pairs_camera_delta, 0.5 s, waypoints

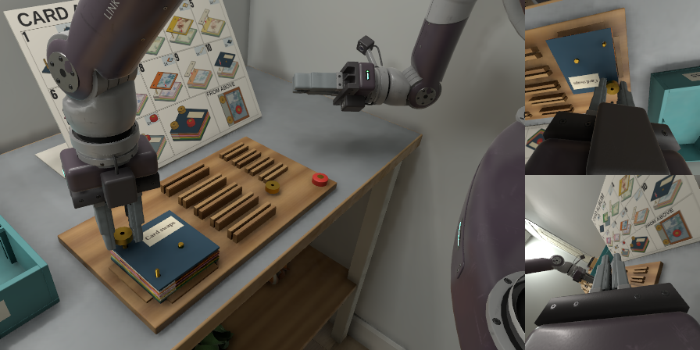R 67 -164 749, -99 -1 -11, -11 14 98, 8. L -178 73 530, -7 81 58, -87 23 -43, 23. Base. Camera 450, 7 -81 -59

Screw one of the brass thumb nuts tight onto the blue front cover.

R: position x=+0 y=+0 z=+0 rotation rx=+0.0 ry=+0.0 rz=-0.1 grip=+1 | L: position x=-1 y=+2 z=+3 grip=-23 | base forward=+0 left=+0 turn_left=+0.0
